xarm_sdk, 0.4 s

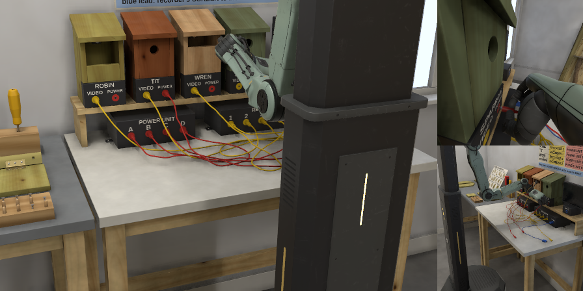R 624 -177 141, 49 -19 -85, -9 -98 17, 0, tips 22 40 129, 25 65 131, 8 54 75, -13 52 67. Base. Camera -967 624 630, 86 -35 -36, -38 -93 1
arm.set_servo_cartesian([623.9, -177.1, 140.7, 168.7, -29.9, 0.4])
arm.set_gripper_position(1)
arm.move_thumb(22.2, 40.5, 128.7)
arm.move_index(24.8, 65.3, 130.6)
arm.move_middle(8.4, 54.3, 75.2)
arm.move_ring(-13.3, 51.6, 67.2)
base.move(0.0, 0.0, 0.0)

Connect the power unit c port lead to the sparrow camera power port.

arm.set_servo_cartesian([626.4, -175.7, 141.7, 168.7, -29.8, 0.4])
arm.set_gripper_position(0)
arm.move_thumb(22.7, 45.2, 126.7)
arm.move_index(25.8, 60.4, 127.7)
arm.move_middle(8.3, 54.3, 75.1)
